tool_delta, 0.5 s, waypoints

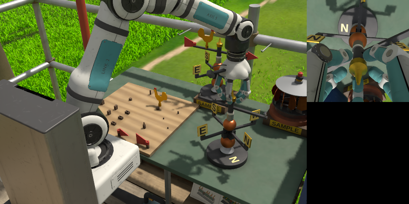R 246 629 989, 0 100 0, 46 0 89, 36, tips 0 -26 147, 25 -8 147, 15 21 147, -15 21 147, -25 -8 147. Base. Camera 901, -3 54 84, 100 5 0

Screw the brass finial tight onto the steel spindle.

R500500500500501379501t500500500i501500500m500500500r500500500l500500500 B500500500
